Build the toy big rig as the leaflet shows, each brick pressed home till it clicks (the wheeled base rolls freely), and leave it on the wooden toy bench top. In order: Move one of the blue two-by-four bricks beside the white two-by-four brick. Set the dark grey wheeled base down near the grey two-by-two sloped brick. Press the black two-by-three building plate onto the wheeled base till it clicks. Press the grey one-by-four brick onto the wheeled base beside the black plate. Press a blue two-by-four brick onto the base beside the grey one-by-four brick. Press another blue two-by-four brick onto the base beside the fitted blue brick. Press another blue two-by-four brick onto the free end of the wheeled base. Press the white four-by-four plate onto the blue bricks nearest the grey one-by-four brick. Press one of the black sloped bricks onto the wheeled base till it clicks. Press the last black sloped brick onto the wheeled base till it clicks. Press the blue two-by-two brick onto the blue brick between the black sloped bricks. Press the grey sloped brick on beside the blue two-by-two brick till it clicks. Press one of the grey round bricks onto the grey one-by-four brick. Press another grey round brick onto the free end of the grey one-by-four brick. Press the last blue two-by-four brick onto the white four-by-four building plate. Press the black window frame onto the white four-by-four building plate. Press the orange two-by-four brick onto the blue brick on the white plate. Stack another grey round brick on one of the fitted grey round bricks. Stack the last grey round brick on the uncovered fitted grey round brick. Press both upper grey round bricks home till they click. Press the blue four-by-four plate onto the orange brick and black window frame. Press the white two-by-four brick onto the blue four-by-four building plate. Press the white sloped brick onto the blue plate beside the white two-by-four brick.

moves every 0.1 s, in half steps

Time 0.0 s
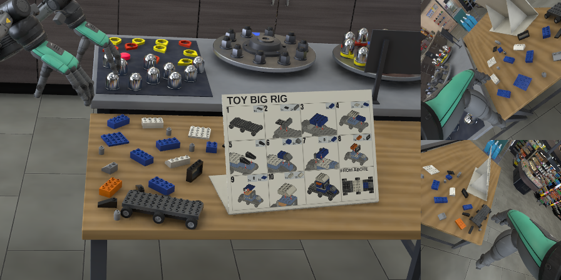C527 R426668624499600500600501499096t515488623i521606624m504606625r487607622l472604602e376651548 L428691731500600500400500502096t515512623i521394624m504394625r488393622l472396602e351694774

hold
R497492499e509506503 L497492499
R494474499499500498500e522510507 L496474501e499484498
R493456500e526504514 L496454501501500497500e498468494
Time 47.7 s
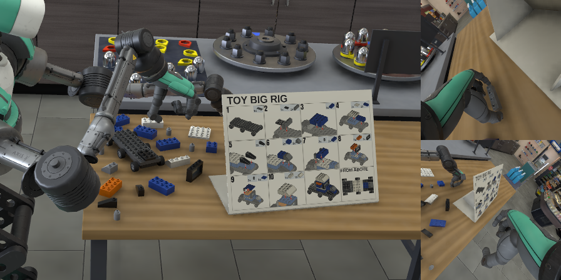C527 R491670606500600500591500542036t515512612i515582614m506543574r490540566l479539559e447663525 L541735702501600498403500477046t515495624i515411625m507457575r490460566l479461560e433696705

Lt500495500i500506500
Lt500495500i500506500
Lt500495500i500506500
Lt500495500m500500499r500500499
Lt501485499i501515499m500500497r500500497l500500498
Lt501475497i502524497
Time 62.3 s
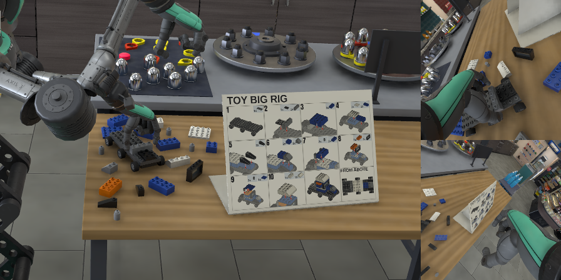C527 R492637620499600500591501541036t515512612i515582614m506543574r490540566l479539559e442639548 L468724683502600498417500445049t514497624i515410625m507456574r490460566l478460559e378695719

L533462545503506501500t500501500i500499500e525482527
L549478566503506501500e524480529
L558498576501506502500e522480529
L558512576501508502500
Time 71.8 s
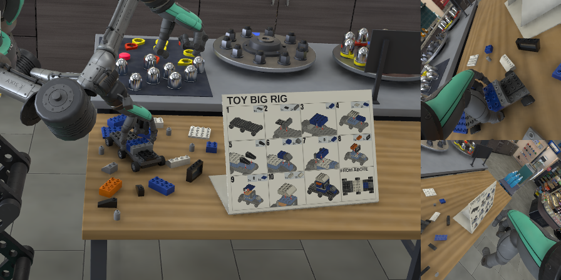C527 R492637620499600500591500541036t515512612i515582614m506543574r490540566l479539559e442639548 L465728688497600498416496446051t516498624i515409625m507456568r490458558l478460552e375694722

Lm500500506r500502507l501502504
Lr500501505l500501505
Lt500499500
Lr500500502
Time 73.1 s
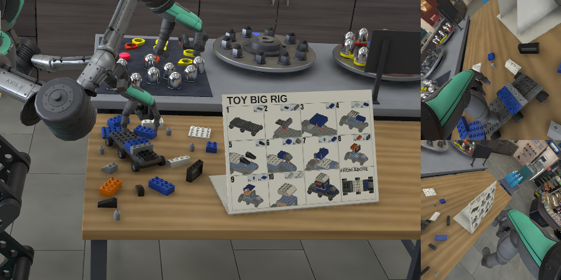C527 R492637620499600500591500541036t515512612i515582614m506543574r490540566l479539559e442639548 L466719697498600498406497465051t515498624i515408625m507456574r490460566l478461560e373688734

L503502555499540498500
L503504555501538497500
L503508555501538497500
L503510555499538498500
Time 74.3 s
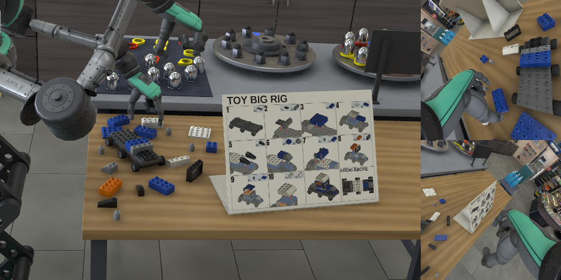C527 R492637620499600500591501541036t515512612i515582614m506543574r490540566l479539559e442639548 L468725722500600500404500529051t515498624i515408625m507456574r490460566l478461560e365667754

hold
L499510503500506500500
L499520506502514499500
L498532504502516499500
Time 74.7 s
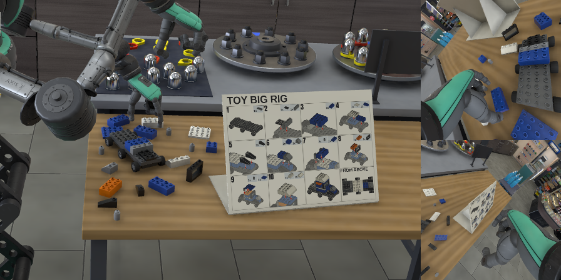C527 R492637620499600500591500541036t515512612i515582614m506543574r490540566l479539559e442639548 L468727723500600500406500533051t515498624i515408625m507456574r490460566l478461560e365667754

L498538501502512499500
L500536500
L500526500500502500500
L500514500
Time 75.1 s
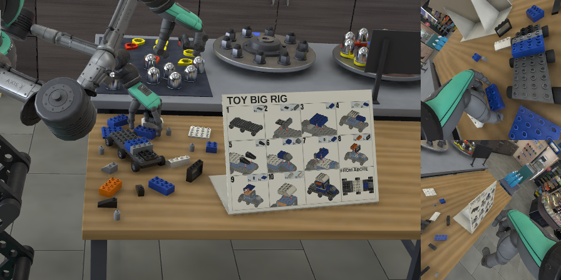C527 R492637620499600500591501541036t515512612i515582614m506543574r490540566l479539559e442639548 L468734723501600501408500538051t515498624i515408625m507456574r490460566l478461560e366669753

hold
hold
Lt500497500i500504500
Lt500495500i500506500
Li500506500
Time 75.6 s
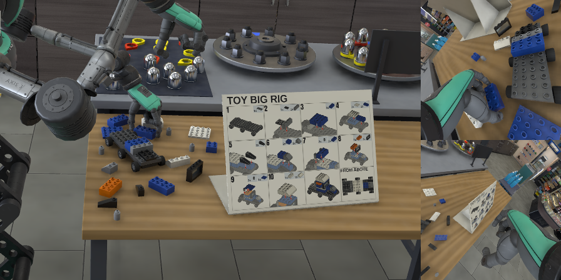C527 R492637620499600500591501541036t515512612i515582614m506543574r490540566l479539559e442639548 L468734723501600500408500538047t515496624i515412625m507456574r490460566l478461560e366670752

Lt500495500i500506500
Lt500496500i500506500
Lt500496500i500506500
Li501505500
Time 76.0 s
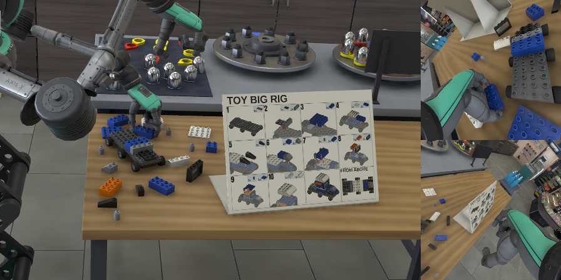C527 R492637620499600500591501541036t515512612i515582614m506543574r490540566l479539559e442639548 L468734723501600501408500538041t515492624i514417625m507456574r490460566l478461560e366670752

Lt501487499i502513499m500500497r500500498l501499498
Lt501478498i502521498r500500497
Lt502476497i502523497m500500497l501499497
Lt502475497i502525496m500500497r500500497
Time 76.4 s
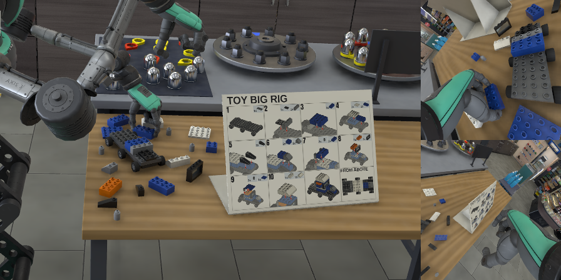C527 R492637620499600500591501541036t515512612i515582614m506543574r490540566l479539559e442639548 L468734723501600501408500538039t515491624i515418625m507456571r490460563l479460557e366670752

Lm500500497r500500497l501500498
Lt501475497m500500497l500500498
Li502524496m500500497r500500497l500500498
hold
L500498500m500500497r500499497l500499498
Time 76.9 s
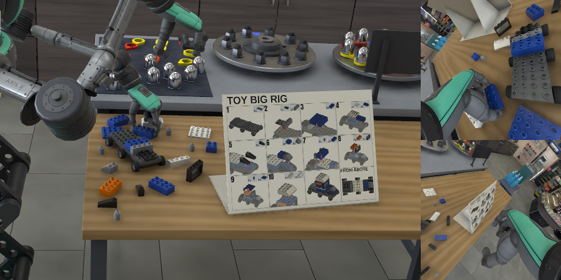C527 R492637620499600500591501541036t515512612i515582614m506543574r490540566l479539559e442639548 L468734723501600501408500538039t515491624i515418625m507456567r490460559l479460554e366670752

L503490498500496500500
L511478495500490500500m500500497r500499498l500499498
L518470488500480500500
L523464480500472500500m500499498r499499498l500499498
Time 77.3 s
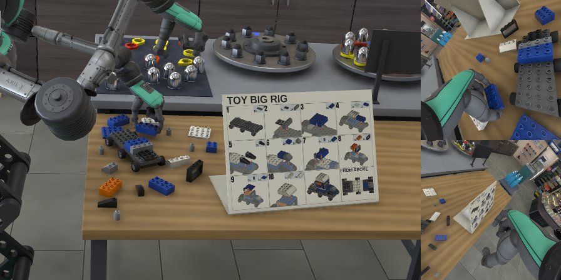C527 R492637620499600500591501541036t515512612i515582614m506543574r490540566l479539559e442639548 L470730721500600500404500529039t515491624i515418625m507456564r490459557l478459552e367671752

L526460471500466500500
L525460466500464500500
L519462461500462500500
L513464455502462499500
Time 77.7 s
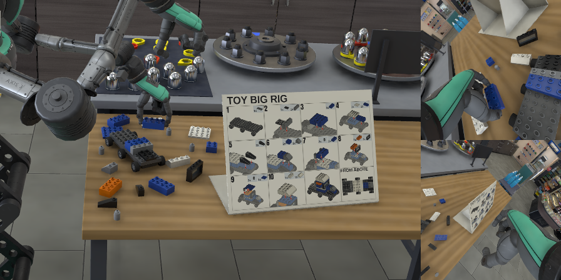C527 R492637620499600500591501541036t515512612i515582614m506543574r490540566l479539559e442639548 L475722714500600500400500503039t515491624i515418625m507455563r490458556l478458551e371677747

L505470451502464499500
L499474448500464500500
L487482448500464500500
L477488448500464500500
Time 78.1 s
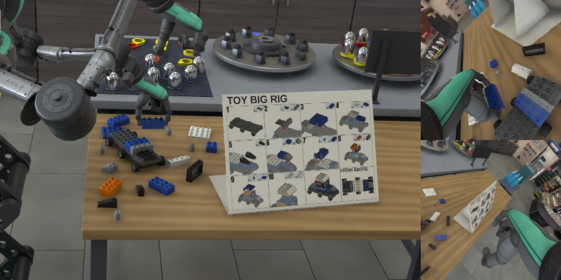C527 R492637620499600500591501541036t515512612i515582614m506543574r490540566l479539559e442639548 L474717704501600500403501477039t515491624i515418625m507455563r490458556l478458551e375684738

L467494455500462500500
L460498462500464500500
L455502472500466500500
L454504482500468500500
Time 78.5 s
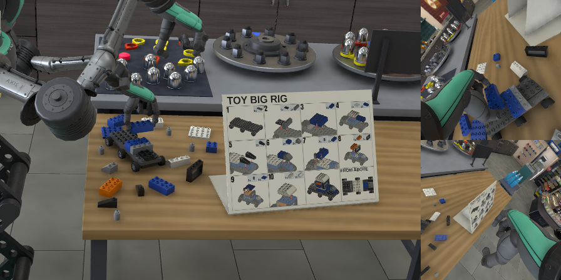C527 R492637619499600500591501541036t515512612i515582614m506543574r490540566l479539559e442639548 L465717696501600500412501452039t515491624i515418625m507455563r490458556l478458551e374690731

L462506490500476500500
L473504496501484502500e491504494
L487504499499492503500
hold
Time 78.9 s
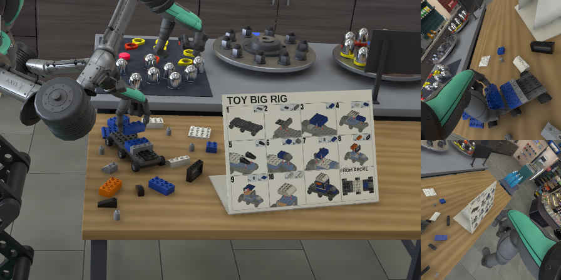C527 R492637620499600500591500541036t515512612i515582614m506543574r490540566l479539559e442639548 L461718695501600500418500443039t515491624i515418625m507455563r490458556l478458551e371692729

L500500500
hold
L500500500
L499508498
L501518497
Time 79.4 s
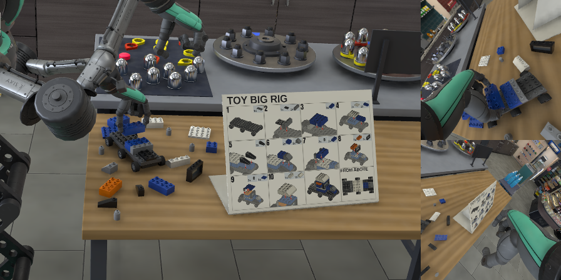C527 R492637619499600500591501541036t515512612i515582614m506543574r490540566l479539559e442639548 L461719695500600500417500444039t515491624i515418625m507455563r490458556l478458551e371692728

L501524497
L499526498
L500522500
L500516500
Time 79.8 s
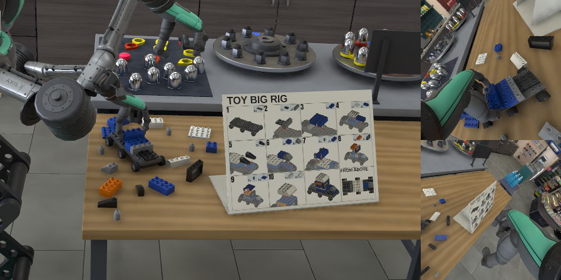C527 R492637619499600500591501541036t515512612i515582614m506543574r490540566l479539559e442639548 L461724695500600500417500444039t515491624i515418625m507455563r490458556l478458551e370692728

L500508500
hold
hold
hold
L501500497
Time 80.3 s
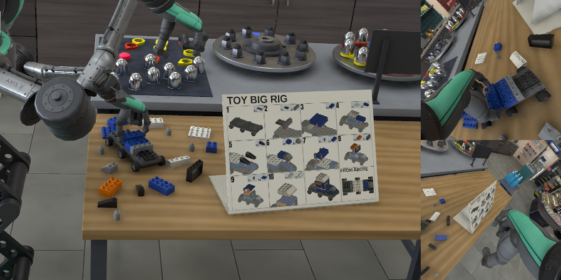C527 R492637620499600500591501541036t515512612i515582614m506543574r490540566l479539559e442639548 L461725695500600500417500444039t515491624i515418625m507455563r490458556l478458551e370692728

L501502497499502498500
L501502497
L500504500
L502504499
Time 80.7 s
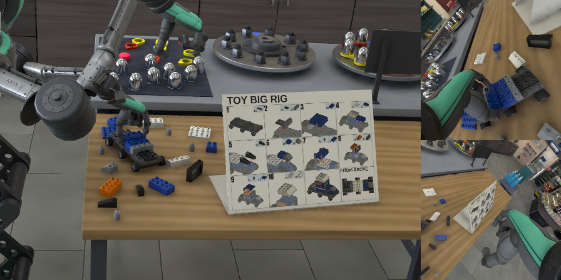C527 R492637620499600500591501541036t515512612i515582614m506543574r490540566l479539559e442639548 L461726695501600499417500444039t515491624i515418625m507455563r490458556l478458551e369692728

L500504500
L500502500
hold
hold
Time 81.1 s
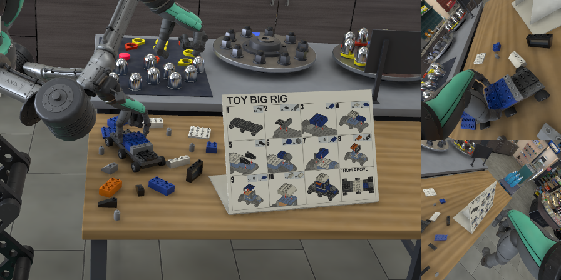C527 R492637619499600500591500541036t515512612i515582614m506543574r490540566l479539559e442639548 L461726694501600499417501444039t515491624i515418625m507455563r490458556l478458551e369692728

L500506500t503464493i504534492r500499500
L500510500t504460491i505538490
L500514500499500503500t504459490i505539489
L500518500t503459490r500499500
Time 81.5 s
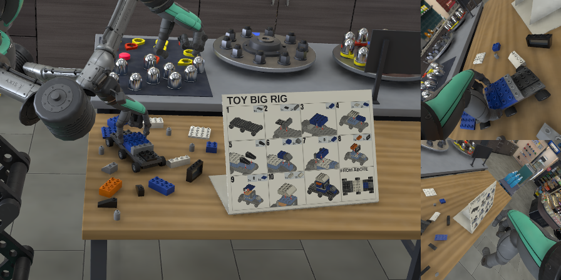C527 R491637619500600500591500541036t515512612i515582614m506543574r490540566l479539559e442639548 L461727694501600499417500444039t516490624i516419625m507455563r490457556l478458551e369692727

L499522503498500504500
L499526503
L499530503499500506500
L499530503499500506500
